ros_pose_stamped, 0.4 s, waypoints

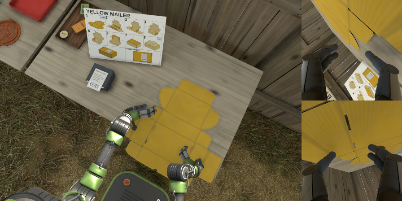R 484 -129 898, 57 10 -82, 13 97 21, 79, tips 0 -49 146, 12 47 147, -12 47 147. L 595 186 906, 78 -47 -42, 6 73 -68, 66, tips 0 42 146, 12 -41 147, -12 -41 147. Base. Camera 325 33 2179, 23 12 -96, 48 -88 0
right_pose: {position: {x: 0.4838, y: -0.1286, z: 0.8979}, orientation: {x: 0.094, y: 0.949, z: 0.081, w: 0.290}}
right_gripper: {position: 0.0791}
right_thumb: {thumb_x: 0.0000, thumb_y: -0.0488, thumb_z: 0.1456}
right_index: {index_x: 0.0115, index_y: 0.0474, index_z: 0.1468}
right_middle: {middle_x: -0.0115, middle_y: 0.0474, middle_z: 0.1468}
left_pose: {position: {x: 0.5952, y: 0.1860, z: 0.9056}, orientation: {x: -0.132, y: 0.833, z: -0.346, w: 0.411}}
left_gripper: {position: 0.0661}
left_thumb: {thumb_x: 0.0000, thumb_y: 0.0424, thumb_z: 0.1460}
left_index: {index_x: 0.0115, index_y: -0.0408, index_z: 0.1467}
left_middle: {middle_x: -0.0115, middle_y: -0.0408, middle_z: 0.1467}
base: {forward: 0.0000, left: 0.0000, turn_left: 0.000}

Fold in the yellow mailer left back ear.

right_pose: {position: {x: 0.4004, y: -0.0587, z: 0.8846}, orientation: {x: 0.062, y: 0.979, z: 0.012, w: 0.195}}
right_gripper: {position: 0.0794}
right_thumb: {thumb_x: 0.0000, thumb_y: -0.0488, thumb_z: 0.1458}
right_index: {index_x: 0.0115, index_y: 0.0477, index_z: 0.1468}
right_middle: {middle_x: -0.0115, middle_y: 0.0477, middle_z: 0.1468}
left_pose: {position: {x: 0.6216, y: 0.1738, z: 0.9107}, orientation: {x: -0.049, y: 0.788, z: -0.501, w: 0.354}}
left_gripper: {position: 0.0664}
left_thumb: {thumb_x: 0.0000, thumb_y: 0.0420, thumb_z: 0.1460}
left_index: {index_x: 0.0115, index_y: -0.0411, index_z: 0.1467}
left_middle: {middle_x: -0.0115, middle_y: -0.0411, middle_z: 0.1467}
base: {forward: -0.0003, left: -0.0003, turn_left: 0.000}
